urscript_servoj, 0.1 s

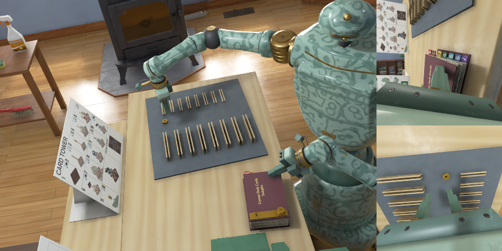R joints 90 81 -76 77 125 -113 -117, 452 -597 120, -1 0 -100, -50 -87 0, 38. L joints 41 20 -53 122 53 -80 125, 460 -50 73, 44 -67 -60, -33 50 -80, 0. Torso joints 249. Base. Camera 1254 543 1257, -46 -58 -67, -68 72 -16
servoj([1.5636, 1.4139, -1.3198, 1.3419, 2.1769, -1.9742, -2.0459]) # right
rq_move(167) # right
servoj([0.7233, 0.3497, -0.9232, 2.1342, 0.9208, -1.3878, 2.1734]) # left
rq_move(255) # left
set_torso([0.249])
set_base([0.000, 0.000, 0.0000])

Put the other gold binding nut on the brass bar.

servoj([1.5150, 1.4009, -1.3162, 1.2293, 2.1309, -1.8976, -2.1848]) # right
servoj([0.7255, 0.3485, -0.9258, 2.1259, 0.9256, -1.3901, 2.1712]) # left
rq_move(254) # left
set_base([0.000, 0.000, 0.0002])
